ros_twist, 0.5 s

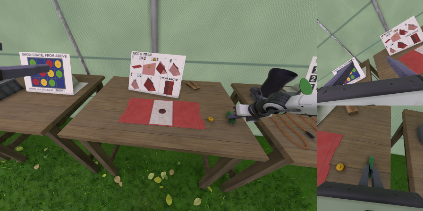R 611 -377 34, 53 0 -85, -1 -100 0, 10. L 453 468 388, 96 6 -29, -8 -90 -43, 128. Base. Head 6 41. Camera 154 8 493, 75 8 -66, 10 -99 0

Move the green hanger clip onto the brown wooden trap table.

right_twist: {linear: {x: 0.000, y: 0.000, z: -0.020}, angular: {x: 0.00, y: 0.00, z: 0.00}}
right_gripper: {position: 0.042}
left_twist: {linear: {x: 0.000, y: 0.000, z: 0.000}, angular: {x: 0.00, y: 0.00, z: 0.00}}
left_gripper: {position: 0.128}
cmd_vel: {linear: {x: 0.000, y: 0.000}, angular: {z: 0.000}}
head: {pan: 0.00, tilt: 0.00}
